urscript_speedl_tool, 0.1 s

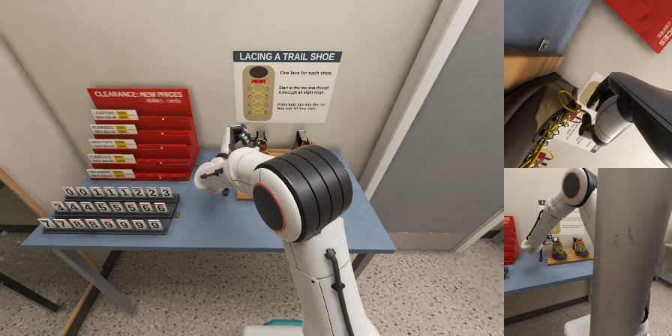R 23 432 713, 86 1 52, -52 -8 85, 4, tips 24 48 155, 25 86 157, 9 61 105, -14 58 93, -31 56 82. Base. Camera 587, 0 63 78, 100 0 0

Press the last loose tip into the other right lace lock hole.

speedl(in_tool([-0.028, -0.020, -0.113, 0.00, 0.00, 0.00]), a=5)
rq_move(250)
set_thumb([0.000, 0.000, 0.000])
set_index([0.000, 0.000, 0.000])
set_middle([0.000, 0.000, 0.000])
set_ring([0.000, 0.000, 0.000])
set_little([0.000, 0.000, 0.000])
set_base([0.000, 0.000, 0.00])
